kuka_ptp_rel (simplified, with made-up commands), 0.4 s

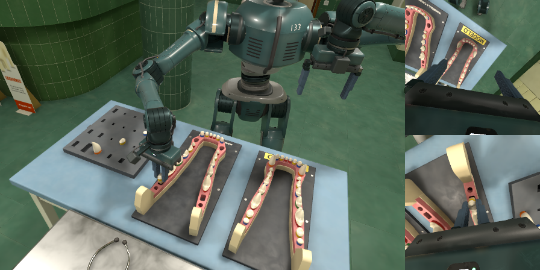R joints 60 41 -53 72 -116 98 48, 551 -326 62, 0 0 -100, -43 -90 0, 17. L joints 116 31 -90 98 -65 100 -110, 416 100 320, 0 0 -100, 0 100 0, 110. Torso joints 442. Base. Camera 1074 -199 677, -76 -2 -64, -8 99 6

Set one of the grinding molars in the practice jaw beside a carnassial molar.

R: PTP_REL {A1 -1.46, A2 -0.48, A3 -0.60, A4 -1.28, A5 -0.67, A6 -2.33, A7 -0.58}
R: GRIP(0.0)
L: PTP_REL {A1 -0.03, A2 -0.07, A3 -0.03, A4 -0.12, A5 -0.02, A6 0.01, A7 -0.06}
